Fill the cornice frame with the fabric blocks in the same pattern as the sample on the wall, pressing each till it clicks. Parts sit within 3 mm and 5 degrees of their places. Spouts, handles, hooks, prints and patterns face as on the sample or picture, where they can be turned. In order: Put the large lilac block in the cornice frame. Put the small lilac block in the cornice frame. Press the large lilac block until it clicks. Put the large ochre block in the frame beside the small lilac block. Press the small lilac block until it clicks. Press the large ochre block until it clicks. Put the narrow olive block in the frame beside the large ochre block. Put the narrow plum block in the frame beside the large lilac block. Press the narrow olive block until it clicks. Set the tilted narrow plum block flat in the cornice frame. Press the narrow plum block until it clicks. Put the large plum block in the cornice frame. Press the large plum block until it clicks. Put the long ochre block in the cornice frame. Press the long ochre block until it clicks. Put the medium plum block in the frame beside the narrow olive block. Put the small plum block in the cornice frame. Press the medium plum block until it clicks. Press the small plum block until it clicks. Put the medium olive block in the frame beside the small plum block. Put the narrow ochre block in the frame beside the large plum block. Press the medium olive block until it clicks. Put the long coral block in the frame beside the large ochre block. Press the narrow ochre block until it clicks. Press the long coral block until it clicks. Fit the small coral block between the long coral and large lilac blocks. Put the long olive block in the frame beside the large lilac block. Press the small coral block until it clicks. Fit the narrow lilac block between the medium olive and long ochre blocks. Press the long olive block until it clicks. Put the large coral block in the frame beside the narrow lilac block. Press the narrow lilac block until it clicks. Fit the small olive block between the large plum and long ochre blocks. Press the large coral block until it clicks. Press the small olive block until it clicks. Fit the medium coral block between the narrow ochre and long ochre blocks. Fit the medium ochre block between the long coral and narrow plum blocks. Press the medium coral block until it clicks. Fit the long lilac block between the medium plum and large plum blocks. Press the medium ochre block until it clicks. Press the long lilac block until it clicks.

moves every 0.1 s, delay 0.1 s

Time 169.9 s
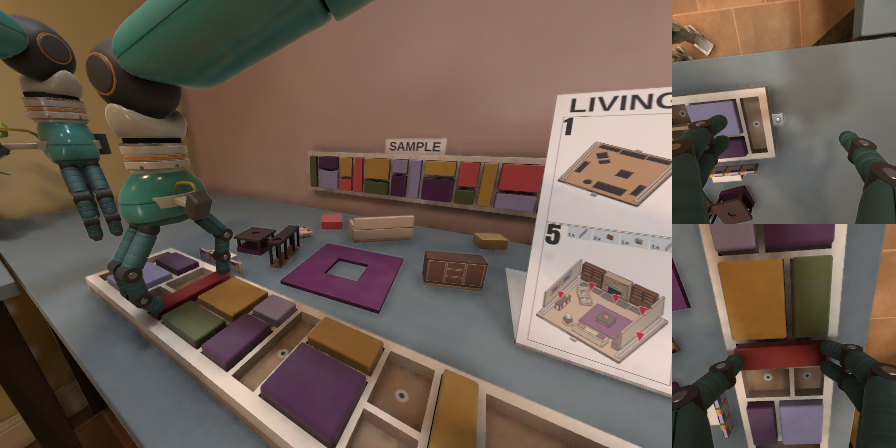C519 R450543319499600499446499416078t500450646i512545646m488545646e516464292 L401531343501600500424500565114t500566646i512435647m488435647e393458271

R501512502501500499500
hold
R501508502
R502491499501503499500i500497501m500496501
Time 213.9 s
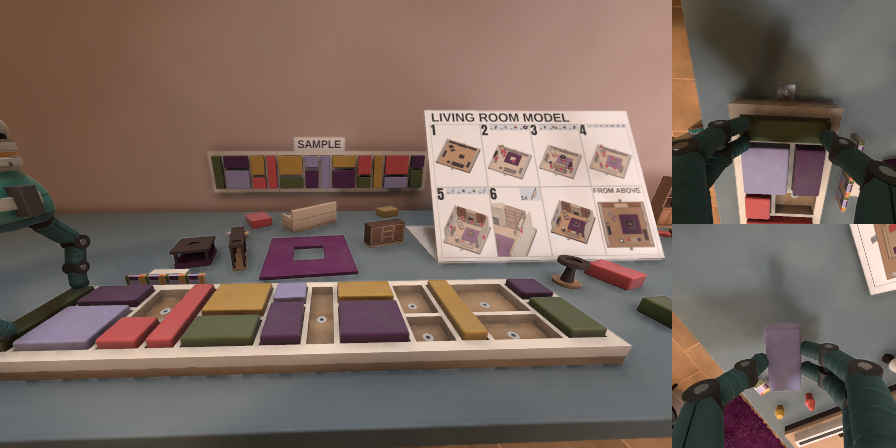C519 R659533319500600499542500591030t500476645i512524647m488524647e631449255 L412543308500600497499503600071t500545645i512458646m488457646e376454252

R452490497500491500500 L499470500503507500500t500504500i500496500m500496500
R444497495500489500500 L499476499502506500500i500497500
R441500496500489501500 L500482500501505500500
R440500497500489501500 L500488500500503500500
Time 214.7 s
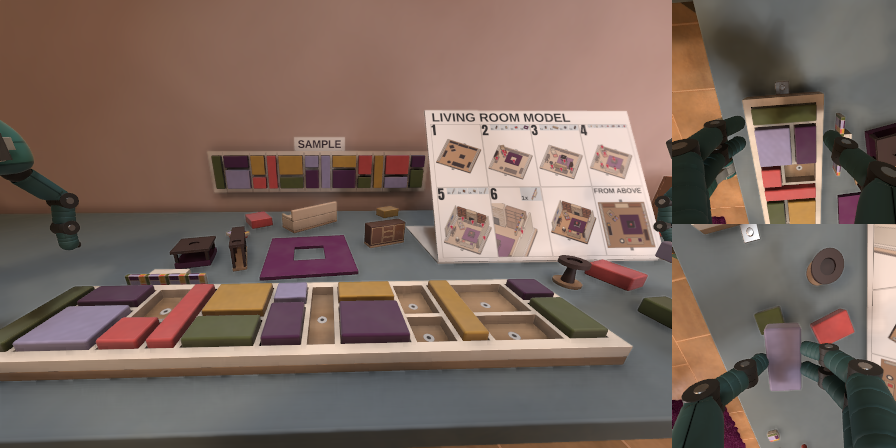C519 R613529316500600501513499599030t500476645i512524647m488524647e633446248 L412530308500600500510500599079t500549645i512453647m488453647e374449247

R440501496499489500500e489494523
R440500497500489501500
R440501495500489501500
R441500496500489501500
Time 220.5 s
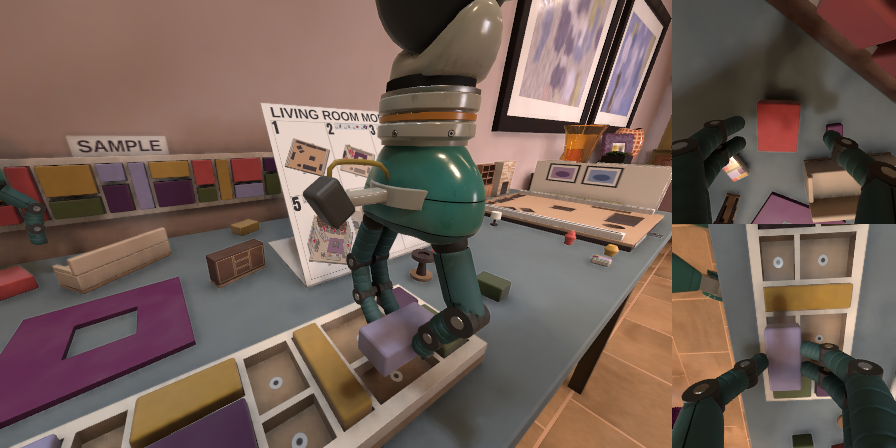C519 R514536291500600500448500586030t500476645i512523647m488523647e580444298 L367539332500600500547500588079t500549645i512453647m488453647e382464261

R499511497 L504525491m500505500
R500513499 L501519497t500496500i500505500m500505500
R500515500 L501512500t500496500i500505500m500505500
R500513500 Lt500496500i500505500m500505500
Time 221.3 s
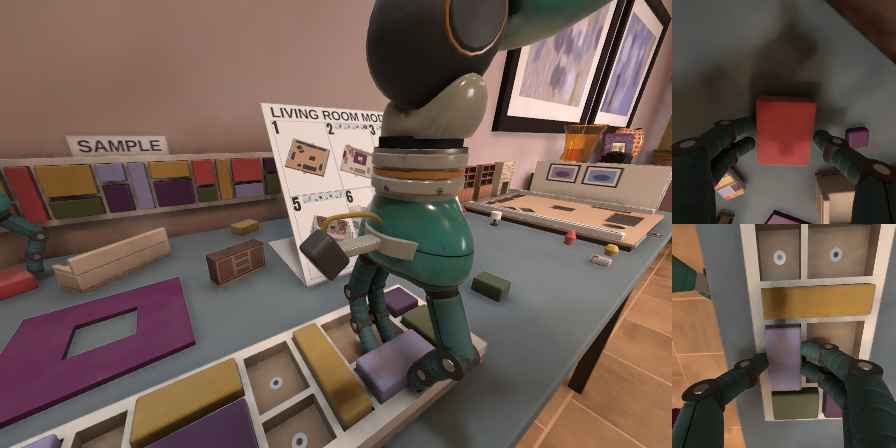C519 R514544290501600500449500586030t500476645i512523647m488523647e578450300 L369549329500600500546500589057t500538646i512464647m488464647e380467259

Rt500511497i500490497m500490497 Lt500499500i500501500m500501500
R500500500t500504499i500497499m500497499 Lt500494499i500505499m500504499
R500501500t500499500i500501500m500501500 Lt500487497i500509498m500509498
R500500500t500498500i500502500m500502500 Lt500483496i500512497m500512497
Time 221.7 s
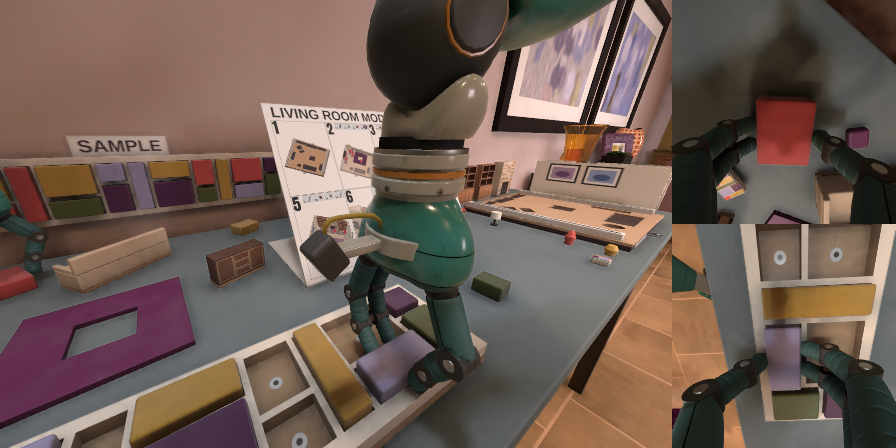C519 R514544290501600500449500586032t500475646i512524647m488524647e578450300 L369549329500600500546500589054t500536646i512465647m488465647e380467259

R500498500t500497500i500503500m500503500 Lm500512498
R501491501t500497500i500503500m500503500 Lt500483497i500513498m500513498
R502487501i500503500 Lm500512498
R501491501
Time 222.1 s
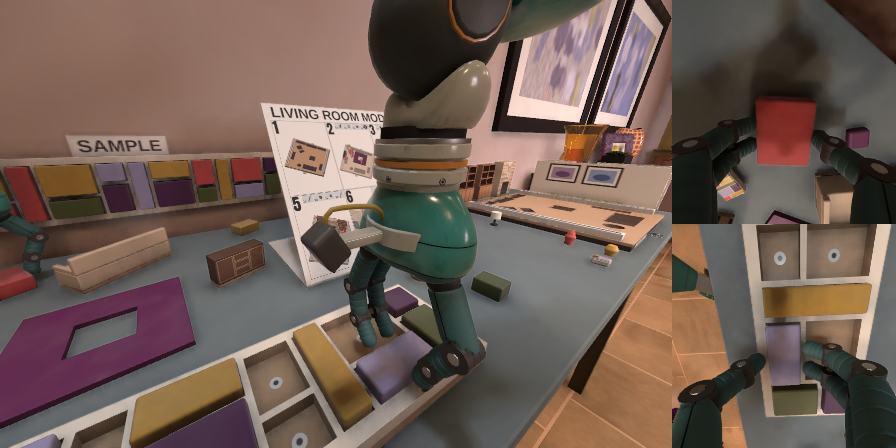C519 R514541291501600500449500586038t500472646i512527647m488527647e578449300 L369549329500600500546500589052t500535645i512466646m488466646e380467259

R500497500500501500500t500499500m500501500
hold
hold
R500501501t500505500i500495500m500495500 L500493500
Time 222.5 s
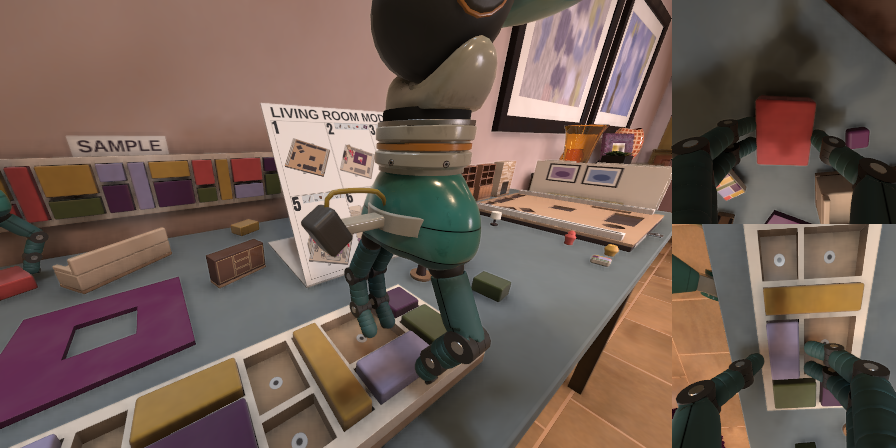C519 R514540291501600500449500586040t500471646i512529647m488528647e579447299 L369549329500600500546500589052t500535645i512466647m488466646e380467259

R500502501t500512500i500488500m500488500 L500485500
R500502500t500512500i500487500m500488500 L500477500
Rt500502499i500498499m500498499 L500474500
R501502499t500507497i500494498m500494498 L500475500
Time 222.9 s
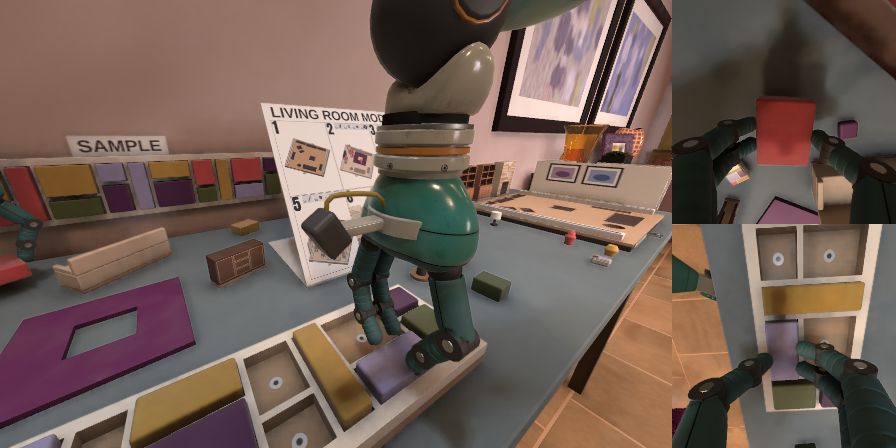C519 R514541291501600500449500586020t500481646i512518647m488518647e579448300 L369542329500600500546500589052t500535645i512466647m488466646e379464258

R501503500t500502499i500498499m500498499 L500481500
R500506500t500508498i500493499m500493499 L500490500499500500500
R500510500t500511497i500491498m500491498e497503502
R500511500t500513495i500490497m500490497
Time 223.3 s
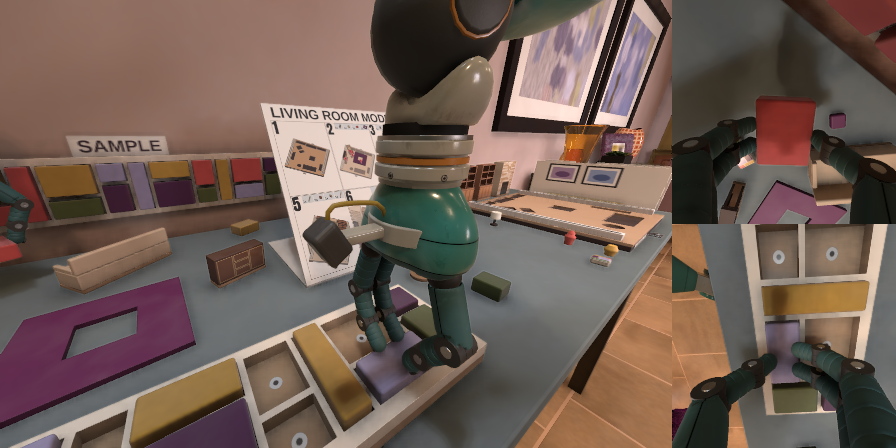C519 R514542291500600500449500586013t500485644i512515645m488514645e579449300 L369535329500600500546500589052t500535645i512466647m488466646e379461257

R500513500t500508498i500496499m500496499
R500512502t500502500i500503501m500503501
Rt500500501i500506503m500506503
hold
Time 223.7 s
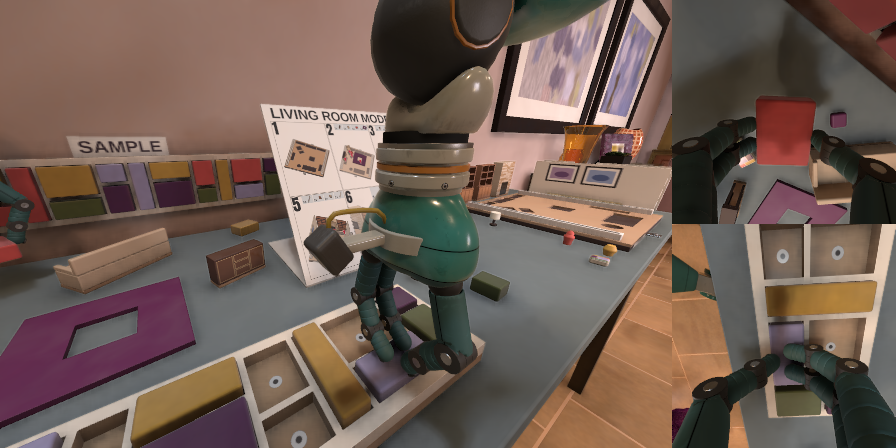C519 R514543290501600500449501586003t500488643i512508643m488508643e578449301 L369535329500600500546500589052t500535645i512466647m488466646e379461258

hold
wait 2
L499499503
hold
hold
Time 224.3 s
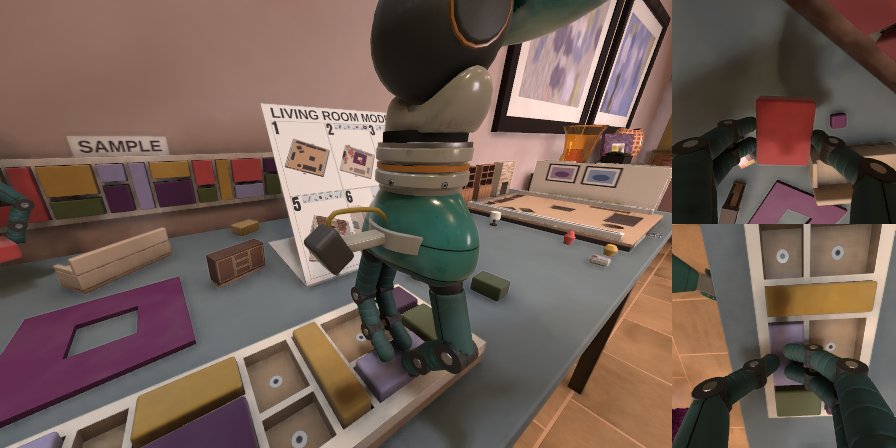C519 R514543290501600499449501586003t500487643i512508642m488508643e578449301 L369535329500600500546500589052t500535645i512466647m488466646e379461258

L500500502
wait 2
R501492503501502500500t500498501i500508503m500508503 L513493499500506500500e498490496
R504475504500505500500t500489503i500516504m500517504 L528486496500512500500e496484492
R511468509500513500500t500479502i500523502m500523502 L544486492500519499500e496484491
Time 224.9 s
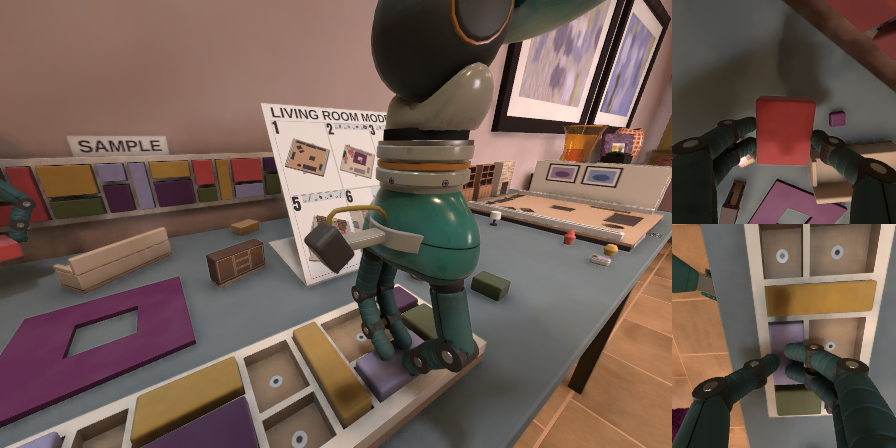C519 R515541291501600500450501587007t500487643i512511644m488511644e579448300 L371534329500600499549501587052t500535645i512466647m488466646e379459257

R520474515501521500500t500477501i500522501m500522501 L555493488499524499500
R529483523501527500500t500484500 L561499488499526499500
R535489530500531500500 L562500489499527499500
R538495533500532500500 L562501489499527499500
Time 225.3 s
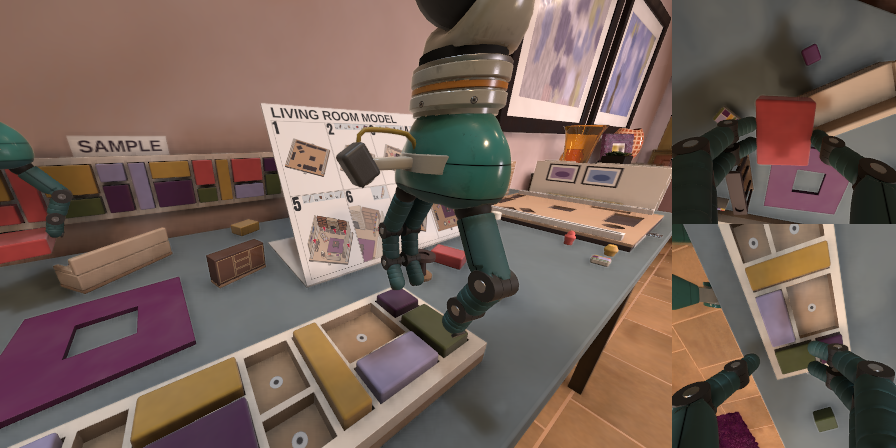C519 R523531297501600500476500597052t500465645i512534646m488534647e590441294 L393530325500600499575500566052t500535645i512466647m488466646e378454255

R540499532501532500500e529500483 L562501489500526499500
R540500532501533500500e524499484 L561500488500526499500
R539500533501533500500 L561500488499527499500
R539502533500532500500 L561501488499527498500e519499521
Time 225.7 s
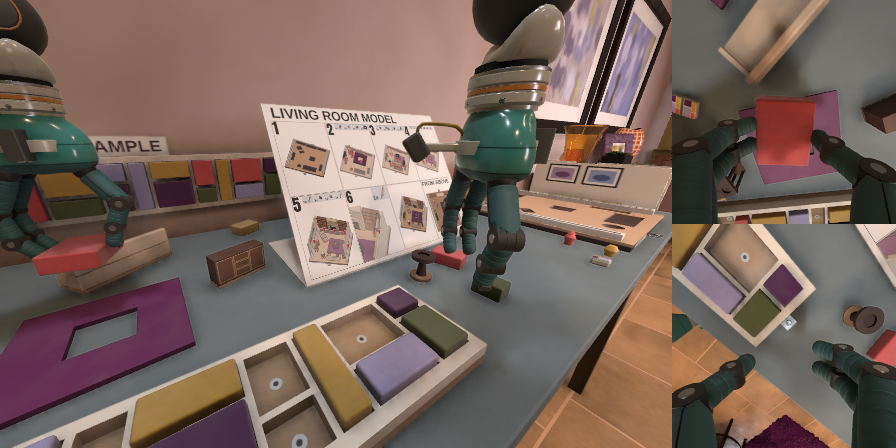C519 R540529311500600500525500597057t500462645i512536646m488537646e603441286 L420530320501600499595500532052t500535645i512466647m488466646e382454259

R539503532500532500500 L561501489500526498500
R534508528501529500500 L561500489500526499500
R528513522501525500500 L562500488500526499500
R518518514500520499500 L562500488500526498500
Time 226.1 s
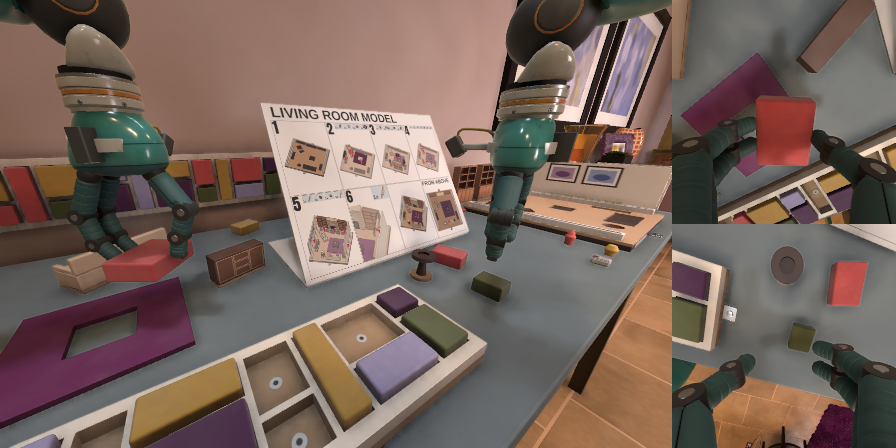C519 R556530324500600500566500575057t500462645i512537646m488537646e610443282 L446530315502600498600498492052t500535645i512466647m488466646e391453268

R509519508500515500500e497505504 L561501488499527498500e536502524
R503512503501508500500 L560501489500527498500e540501523
L561500489500526498500
L561500488500526498500
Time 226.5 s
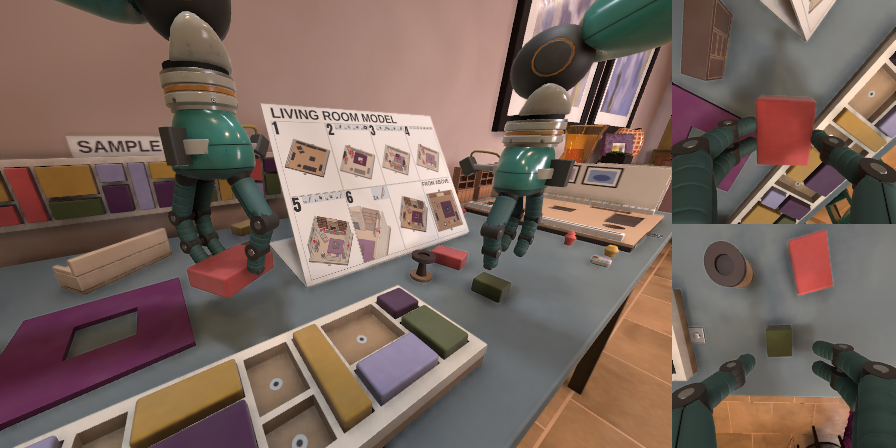C520 R561537328500600500582500558057t500462645i512537646m488537646e610446283 L473531309503600496588496453052t500535645i512466647m488466646e407455278

R500500500500500500500 L559501488500525498500
L552504490501522498500
L543508492501519499500
L529513495500515499500
